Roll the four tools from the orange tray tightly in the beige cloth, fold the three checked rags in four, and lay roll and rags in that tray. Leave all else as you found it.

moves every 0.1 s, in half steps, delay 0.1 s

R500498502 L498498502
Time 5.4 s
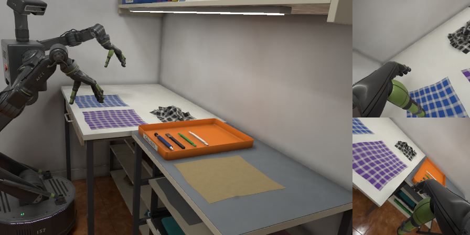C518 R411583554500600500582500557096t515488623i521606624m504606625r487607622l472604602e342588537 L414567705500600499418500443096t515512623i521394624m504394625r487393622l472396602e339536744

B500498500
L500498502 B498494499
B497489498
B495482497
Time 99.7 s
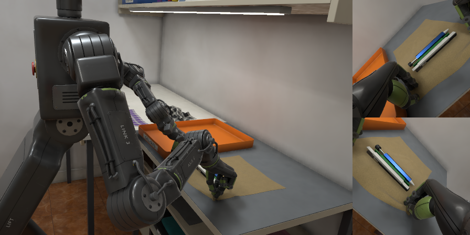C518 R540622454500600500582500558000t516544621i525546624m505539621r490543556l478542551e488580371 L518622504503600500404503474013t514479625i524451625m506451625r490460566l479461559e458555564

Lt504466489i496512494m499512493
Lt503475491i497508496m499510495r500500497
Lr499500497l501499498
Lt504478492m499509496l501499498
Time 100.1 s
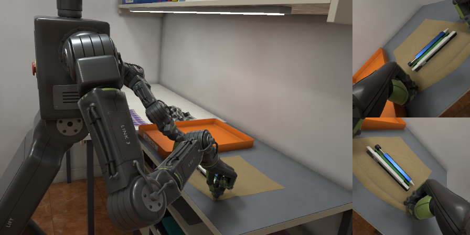C518 R541622454500600500582500558000t516544621i525546624m505539621r490543556l478542551e488580371 L518622505503600501404503474000t514464622i523459622m505457622r490460562l479460556e458556564

Lr500500497l501499498
L498502502t503478491r500499497l500500498
L498502502t503478491l500500498
L500502502r500499497l500500498
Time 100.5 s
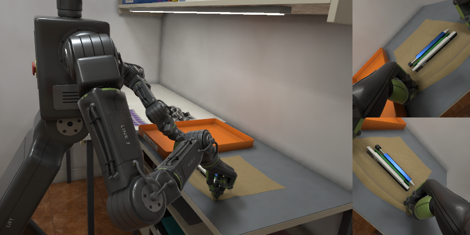C518 R541622454500600500582500558000t516544621i525546624m505539621r490543556l478542551e488580371 L518622505504600501404504474000t515462622i523457623m506458623r490459559l479460554e458556564

Ll500499498
Lr500499498
L498500502l500499499
L500500502r499499499
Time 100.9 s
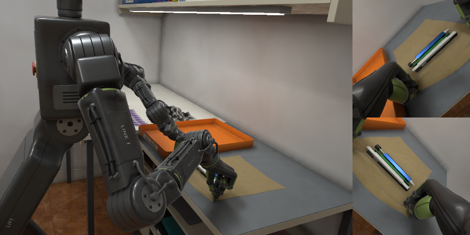C518 R541622454500600500582500558000t516544621i525546624m505539621r490543556l478542551e488580371 L518623505503600501404503474000t515462622i524457623m506458623r490458556l478459551e458556564

L502500502r499499499
hold
Ri495492495m500499497
L502500502
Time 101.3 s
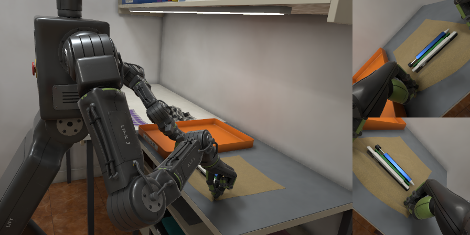C518 R540622454500600500582500558000t516544621i525546624m505539621r490543556l478542551e488580371 L519623505503600501404503474000t515462622i524457623m506458623r490457556l478458551e458556564

Rm500498497
Rt501509496i496494497m501500500r500501498l500501498
Rt500499500i497497499m501503502
Rt499492502i499501501m501507504r500501498
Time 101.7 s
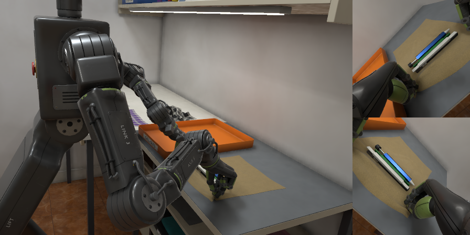C518 R541622454500600500582500558000t516546621i525549625m505542621r490544555l478542550e488580371 L519623505503600501404503474000t515462622i524457623m506459623r489457556l478458551e458555564

Ri499498500m500504503r500499501l501499501
Rt500504499i497490497m500497501r500498504l501498503
Rt501514494i495485493m499493497
Rt502519492i494484493m499492496r500500501 L500498502t503478491
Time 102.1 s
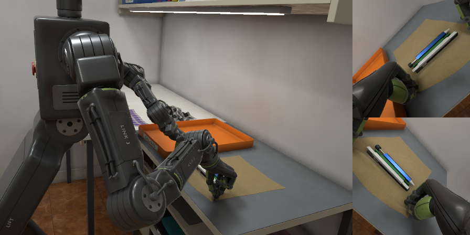C518 R541622454500600500582500558000t516543622i523549625m506541622r490542557l478541552e488580371 L519623505503600501404503474000t515462622i524457623m506459623r489457556l478458551e458555564

R500496502t502519491l500501500 L500496502
R500492502l500501499 L500494502
R500490502m499494496r500501499 L500490500500500500500
R500488502 L500486500500500502500
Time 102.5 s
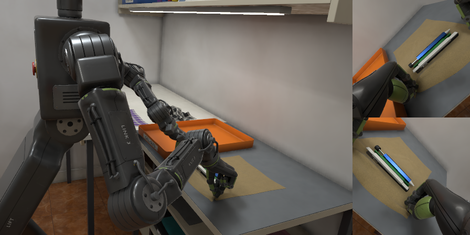C518 R541621454500600500582500558000t516543622i524548625m505540622r490543557l478542551e489580371 L519622505503600501404503474000t515461622i524456623m506458623r489457556l478458551e458555564

R500486502 L498486498
R500486502t501515493i497491496m499500498r500501498l500501499 L498486500500500502500
R502488502t500506497i498495498m500503500l500501498 L498486500500500502500e508486502
R502490500t499497500i500500499m500507502r499501498 L500488500500500502500
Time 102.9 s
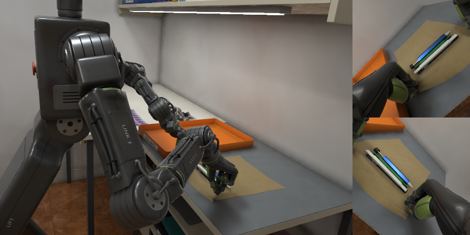C518 R541619455500600500582500558000t515545621i524549625m504541621r490544555l478543550e490580372 L519619505501600500404501474000t515461622i524456623m506458623r489457556l478458551e459553564

R500492500t499492502i500501500m501508504l501500500 L500492498
Rr500499502l501499502 L498494500
R498496502r500498504l501498504
Rt498494501m500506503r500498504
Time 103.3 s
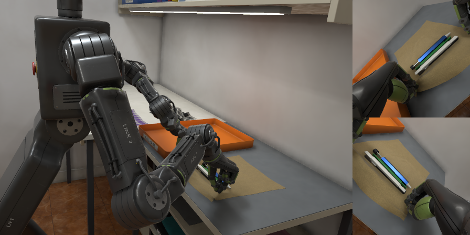C518 R542618455500600500582500558000t516542621i524551626m505544622r490543556l478542551e490580372 L520618505501600500404501474000t515461622i524456623m506458623r489457556l478458551e460552564

Rr500499503l501499503
Rt499503499i499497499m500499499r500499502
Rt500502499i500499499m500500499
R496498499t500494501i501509501m501510501r500500502l500500502
R496500499t500485502i501517502m501520502r500500502
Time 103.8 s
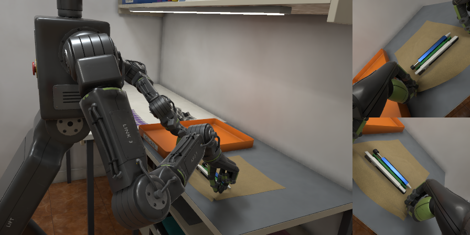C518 R542618455500600500582500558000t515539622i524549625m505549624r490541560l479540554e490580372 L520618505501600500404501474000t515461622i524456623m506458623r489457556l478458551e460552565

R496500499502500498500t500482502i501518501m500517501
Ri500514500m500515500r500500502l500500502
R496500499t500494501i499509499r500500502
R496500499500500498500r500500502
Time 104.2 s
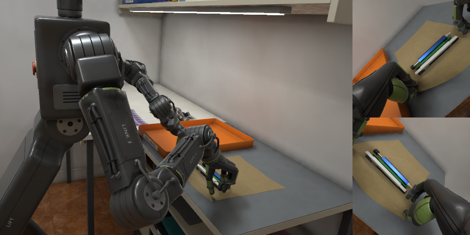C518 R541619455501600501582499558033t515522624i525569626m506570625r490542562l478540557e489580371 L519618505501600500404501474000t515461622i524456623m506458623r489457556l478458551e460552565

R496500499501500496500r500500502l500500501
R498500502l500500501
R496502501502500498500r500499501
R496504499r500499501
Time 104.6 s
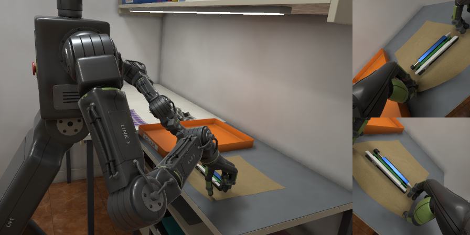C518 R541619455503600501582497558037t515521625i524572625m506573625r490541565l478540558e488580370 L519618505501600500404501474000t515461622i524456623m506458623r489457556l478458551e460552565

R496504499l501499501
R498506500r500499501
R498508502
R498508500
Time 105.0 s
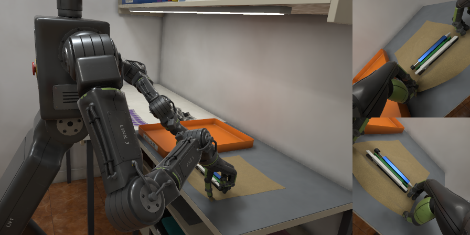C518 R541621454503600502582497558037t515521625i524572625m506573625r490540566l479539559e487580370 L520618505501600500404501474000t515461622i524456623m506458623r489457556l478458551e460552565

R498508500
R498506500
R498506502t500501500
hold
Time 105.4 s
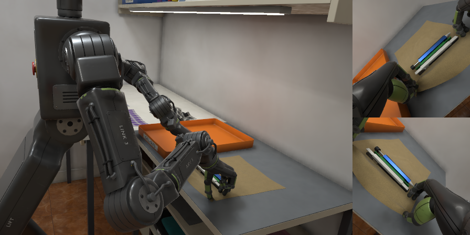C518 R541622454503600502582496558037t515521625i524572625m506573625r490540566l479539559e487580370 L519618505501600500404501474000t515461622i524456623m506458623r489457556l478458551e460552565

R498506500
hold
Rt501502500
hold
R498506500500500498500t501506500i500495500m501495500
hold
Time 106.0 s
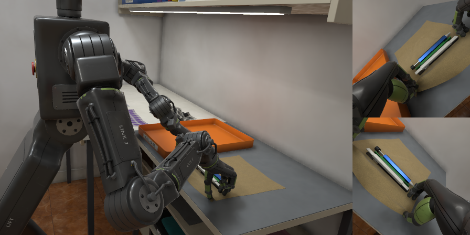C518 R541622455502600502582497558037t514520625i524572625m506573625r490540566l479539559e487581371 L519618505501600500404501474000t515461622i524456623m506458623r489457556l478458551e460552564

Ri500495500m500495500
Rt500507500i500494500m500495500
Ri500495500m500495500
Rt501503499i500494500m500495500
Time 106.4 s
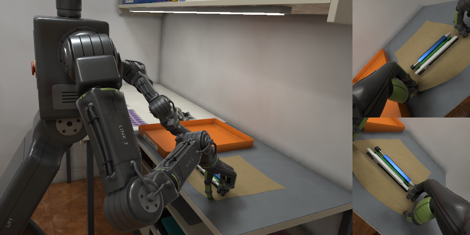C518 R541622454503600502582497558028t514521625i524564626m506565625r490540566l479539559e487581371 L519618505501600500404501474000t515461622i524456623m506458623r489457556l478458551e460552564

Ri500494500m500495500
Ri500494500m500495500
Ri500494500m500495500
Rt500502500i500494500m500495500
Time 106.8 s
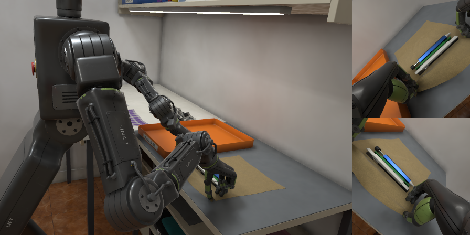C518 R541622454503600502582497558023t515521624i524558626m506560625r490540566l479539559e487581371 L519618505501600500404501474000t515461622i524456623m506458623r489457556l478458551e460552564

Ri500494500m500495500
Ri500494499m500495500
Ri500493499m500494500
Rm500494500
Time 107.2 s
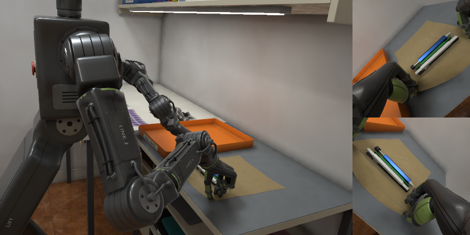C518 R541622455503600502582497558016t514520624i524550625m506553626r490540566l479539559e487581371 L519618505501600500404501474000t515461622i524456623m506458623r489457556l478458551e460552565

Rm500494500
Rt501510499i499498499m500497498
Rt502522495i497494497m499493495r500501498l500500498
Rt503532491i496489495m498490493r500500497
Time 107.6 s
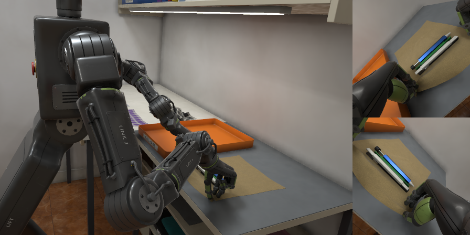C518 R541622455503600502582497558011t514521625i523546624m506547625r490540566l479539559e487581371 L519618505501600500404501474000t515461622i524456623m506458623r489457556l478458551e460552565

Rt503533489i496490495m498490494r500500497l501500497
R500500502t502520492i497491496m499493496r500500497
R500500502t503519493i495492496m499493497r500500497l501501498
Rr500500497l501501498
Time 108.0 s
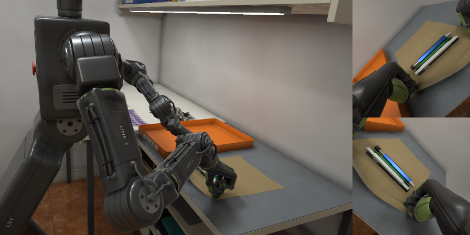C518 R541623455503600502582496558000t515539621i523544623m505541620r490540562l479539556e487581371 L520618505501600500404501474000t515461622i524456623m506458623r489457556l478458551e460552565

Rt503519493i496490495r500500497l500500498
R500500502i495492496m499494497l500500498
Rt503519492r500501497l500500498
R500500502l500501498
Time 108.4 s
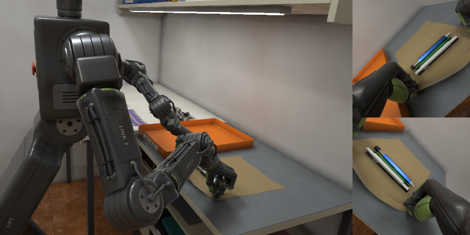C518 R541623455503600502582496558000t515540622i524543623m505540621r490540559l479540553e487581371 L519618505501600500404501474000t515461622i524456623m506458623r489457556l478458551e460552565

R500500502
R502500502r500501498l500501499
Rl500501499
R500500502r499501499
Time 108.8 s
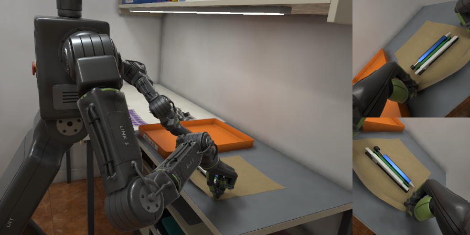C518 R542623455503600502582496558000t516540622i524543623m505539621r490542556l478542551e487581371 L519618505501600500404501474000t515461622i524456623m506458623r489457556l478458551e460552565

R500500502r499502499
hold
R500500502
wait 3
R498496502
R500494502
R500490500498500502500 L500496500
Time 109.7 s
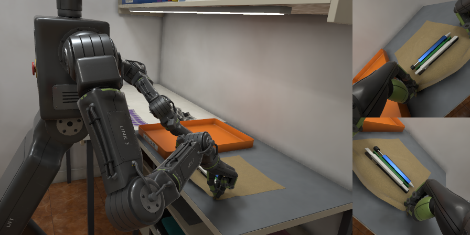C518 R542623455503600502582496558000t516540622i524544623m505538621r490543556l478542551e487581371 L519618505501600500404501474000t515461622i524456623m506458623r489457556l478458551e460552565

R498484500
R498482502498500502500 L500494502
R500482502497500503500 L500494502
R502480502499500504500i496494497m500500498 L502492502500500502500
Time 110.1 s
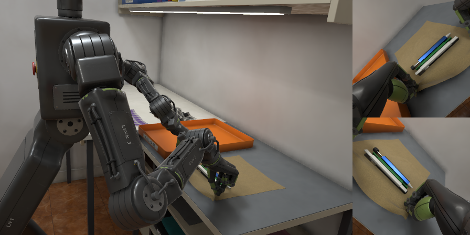C518 R542620455502600500582498558000t516541622i524544623m505538621r490543556l478542551e490580372 L520618505501600500404501474000t515461622i524456623m506458623r489457556l478458551e460552565

R503480503497500505500 L503492503499500506500
R505482503494500507500t502518492i496493496 L505490503498500508500
R509482506494500507500t501509497i496494497m500501500r500501498l500501498 L507488506498500508500
R509482506494500507500t500499500i498498499m501505502 L509486506498500508500
